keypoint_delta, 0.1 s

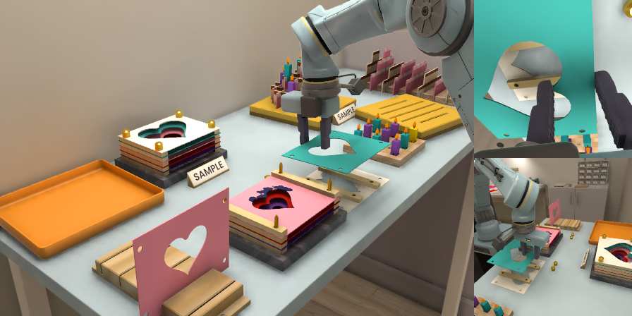R 152 377 873, 8 99 -7, -75 11 66, 35. Base. Camera 1264, -1 42 91, 100 2 0

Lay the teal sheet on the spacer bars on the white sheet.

R509541510493501507507499495
